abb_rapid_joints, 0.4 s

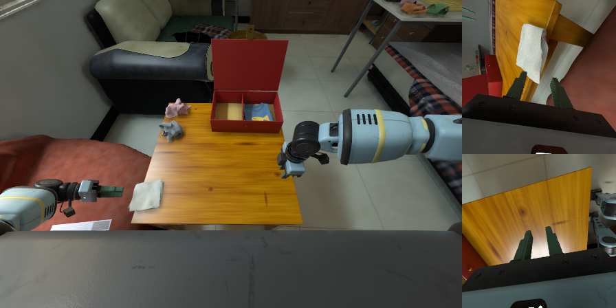R joints 117 41 -115 107 77 -64 -19, 463 -202 677, 0 1 -100, -100 2 0, 27. L joints 59 52 -52 33 138 -83 -41, 418 478 568, 16 -82 -54, -11 53 -84, 48. Torso joints 331. Base. Head 0 58. Camera 207 0 1216, 53 0 -85, 0 -100 0
T_ROB_R: MoveAbsJ [116.9,41.4,-115.1,107.4,76.9,-63.6,-19.1], vmax, fine, tool0;
T_ROB_R: g_MoveTo 27.2;
T_ROB_L: MoveAbsJ [58.6,52.2,-51.8,32.9,138.2,-83.5,-41.4], vmax, fine, tool0;
T_ROB_L: g_MoveTo 48.4;
Set_torso [330.8];
Set_base [0.0,0.0,0.0];
Set_head [0.0,58.1];

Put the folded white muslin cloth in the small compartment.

T_ROB_L: MoveAbsJ [59.0,51.4,-51.8,31.6,137.9,-83.8,-41.8], vmax, fine, tool0;
Set_base [-0.1,0.1,0.0];
